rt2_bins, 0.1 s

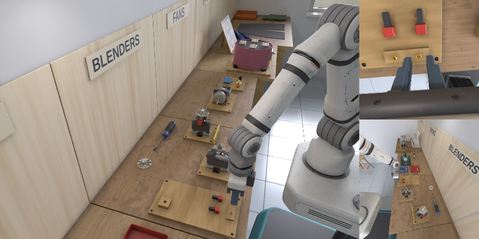R 299 357 51, 0 -1 -100, 18 -98 1, 21. Camera 185 915 695, 41 -73 -55, -87 -49 0

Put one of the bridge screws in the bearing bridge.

0 128 128 124 128 128 128 206
